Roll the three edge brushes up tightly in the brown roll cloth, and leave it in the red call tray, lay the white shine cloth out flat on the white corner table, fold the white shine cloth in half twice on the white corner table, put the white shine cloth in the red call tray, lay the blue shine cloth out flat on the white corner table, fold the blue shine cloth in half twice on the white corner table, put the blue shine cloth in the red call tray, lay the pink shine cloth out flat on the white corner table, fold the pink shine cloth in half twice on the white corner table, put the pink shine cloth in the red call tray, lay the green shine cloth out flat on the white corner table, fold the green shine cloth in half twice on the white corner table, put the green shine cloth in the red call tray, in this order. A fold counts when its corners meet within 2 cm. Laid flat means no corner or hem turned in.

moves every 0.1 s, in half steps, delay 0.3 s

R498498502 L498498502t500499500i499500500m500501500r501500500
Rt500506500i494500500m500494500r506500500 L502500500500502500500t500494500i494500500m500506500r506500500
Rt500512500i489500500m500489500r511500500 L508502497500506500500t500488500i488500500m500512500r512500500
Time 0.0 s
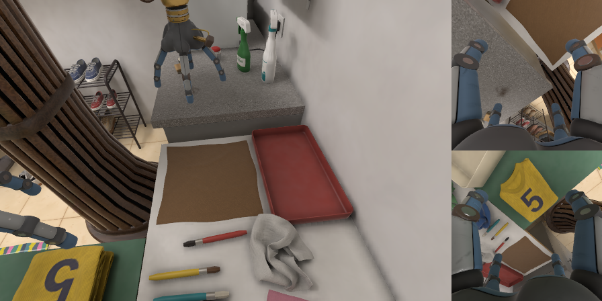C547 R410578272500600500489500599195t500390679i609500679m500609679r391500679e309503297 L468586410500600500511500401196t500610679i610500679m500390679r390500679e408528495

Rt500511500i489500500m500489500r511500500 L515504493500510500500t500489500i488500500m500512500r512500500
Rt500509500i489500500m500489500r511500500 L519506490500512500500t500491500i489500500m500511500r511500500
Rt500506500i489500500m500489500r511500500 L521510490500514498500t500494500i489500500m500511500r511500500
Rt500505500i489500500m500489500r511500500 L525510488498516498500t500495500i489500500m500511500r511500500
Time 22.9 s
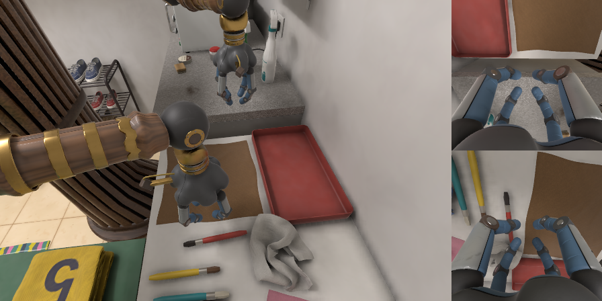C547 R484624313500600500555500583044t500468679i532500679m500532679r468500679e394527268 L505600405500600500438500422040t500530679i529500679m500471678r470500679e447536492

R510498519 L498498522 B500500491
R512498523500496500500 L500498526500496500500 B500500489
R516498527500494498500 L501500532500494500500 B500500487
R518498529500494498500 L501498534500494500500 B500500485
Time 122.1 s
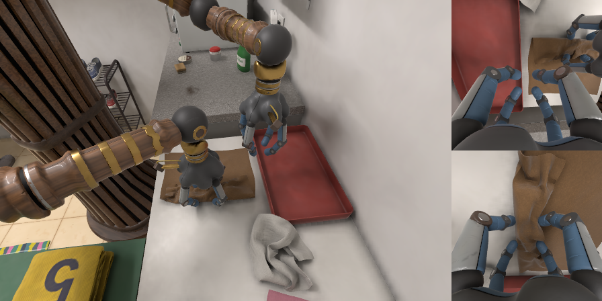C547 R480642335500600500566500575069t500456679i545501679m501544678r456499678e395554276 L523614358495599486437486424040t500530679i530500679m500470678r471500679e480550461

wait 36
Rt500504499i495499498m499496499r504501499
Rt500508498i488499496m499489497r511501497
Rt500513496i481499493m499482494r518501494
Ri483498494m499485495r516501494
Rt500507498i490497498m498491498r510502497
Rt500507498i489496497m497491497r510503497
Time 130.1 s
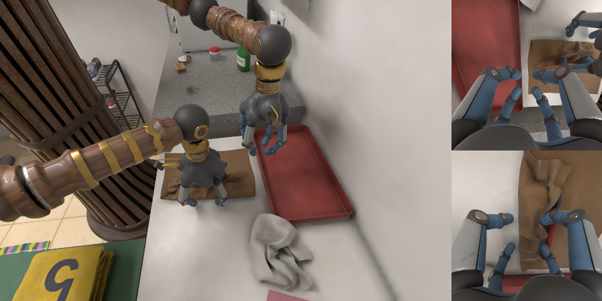C547 R480640335498600501566500576089t500449679i554498676m501558680r448500679e396554276 L523614358495599486437486424040t500530679i530500679m500470678r471500679e480550461

R498522498i508503506m498494499
Ri494501502m499497500
R496502500i486501498m499500500
Ri483500497m500502500
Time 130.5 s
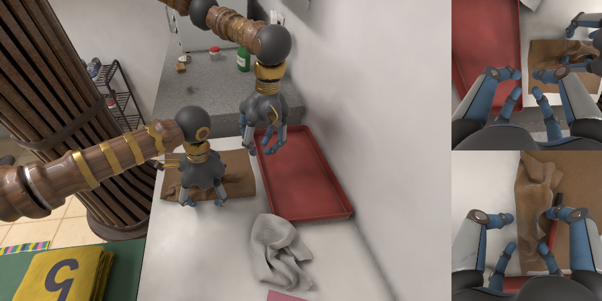C547 R480643335498600501565500576081t500449679i568499682m500550679r449500679e395555277 L523614358495599486437486424040t500530679i530500679m500470678r471500679e480550461

Ri483500496
Ri488500497
Ri492500498
Ri498500500m500502501
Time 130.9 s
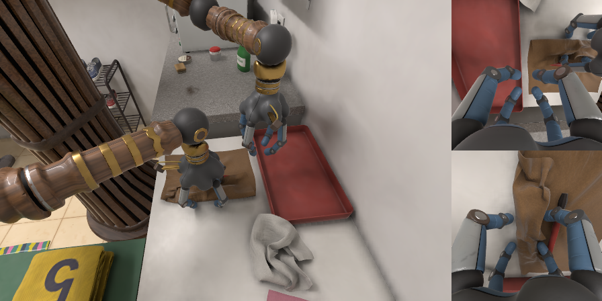C547 R480643335499600501566500576081t500449679i553500679m500550678r449500679e395555277 L523614358495599486437486424040t500530679i530500679m500470678r471500679e480550461

Ri503500501
hold
Ri503500501m500503501
Ri502500500
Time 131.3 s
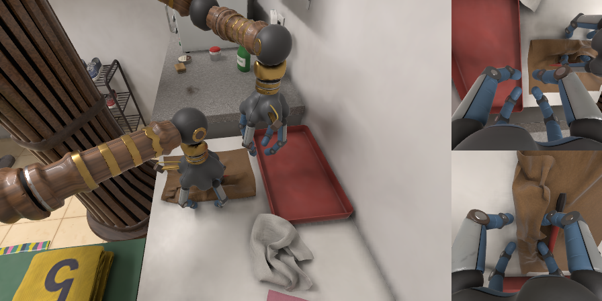C547 R480643335500600500566500576081t500449679i547500678m500550678r449500679e394555276 L523614358495599486437486424040t500530679i530500679m500470678r471500679e480550461

Ri502500500
hold
R498492502i502499501m500503502
R498482502m499504502
R500476500i501500500m500502501
R500474500i499500500m500499499
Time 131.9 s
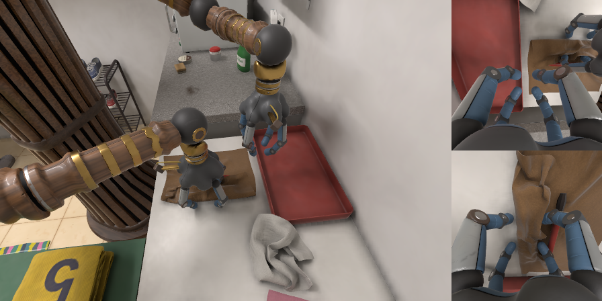C547 R480643335500600500566500576081t500449679i550500679m500550678r449500679e394555276 L523614358495599486437486424040t500530679i530500679m500470678r471500679e480550461

R498474502m500498499
R498478502t500497500i503500500m500502499r497500500
R500484500t500491500i509500500m500508500r491500500
R500490498t500486500i514500500m500514500r486500500
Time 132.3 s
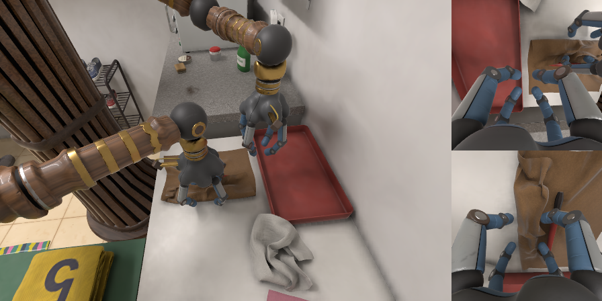C547 R480638335500600500566500575083t500449679i551500679m500552680r449500679e395553275 L523614358495599486437486424040t500530679i530500679m500470678r471500679e480550461

R500492496498500500500t500483500i517500500m500517500r483500500
R498490496t500483500i518500500m500518500r482500500
R500490496498500500500t500482500i519500500m500518500r481500500
R500492494t500482500i519500500m500518500r481500500
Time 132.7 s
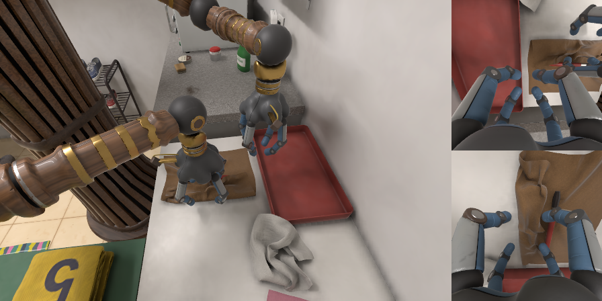C547 R480635334500600500566500576103t500438679i561500679m500561679r439500679e395552275 L523614358495599486437486424040t500530679i530500679m500470678r471500679e480550461

R499492492496500498500t500486499i515500499m500515499r485500499
R499492492
R499492490496500500500t500497500
R499492490496500500500m500502500
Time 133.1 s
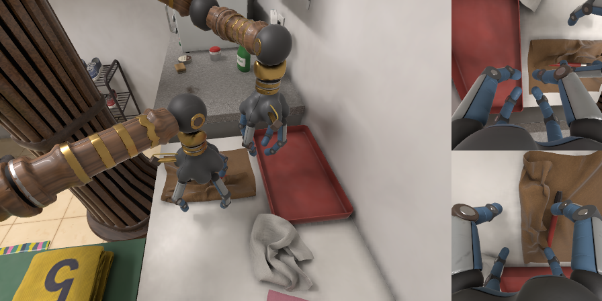C547 R480633332500600498566501575148t500415679i584500680m500583680r416500679e395550274 L523614358495599486437486424040t500530679i530500679m500470678r471500679e480550461

R499492490496500500500r499500500
R499492488496500500500
R501494488496500498500
R501494490496500498500e510486497
